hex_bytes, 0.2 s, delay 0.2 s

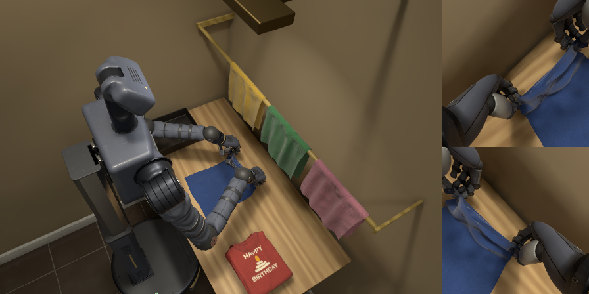R 212 1366 802, 2 100 2, 71 -3 70, 0, tips 16 43 122, 21 57 126, 5 55 125, -12 51 122, -28 53 110. L 114 1366 960, 3 100 1, -94 3 -35, 2, tips 16 -44 121, 22 -61 124, 4 -61 124, -12 -58 122, -28 -60 109. Base. Camera 2248, 3 81 59, 100 -4 0

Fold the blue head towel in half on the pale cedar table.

835707777800800800FFF8008008008008008008008008008008008008008008008328F87777ED801800FFF8017EE7FD8008008008008008008008008007FF80C800800800800
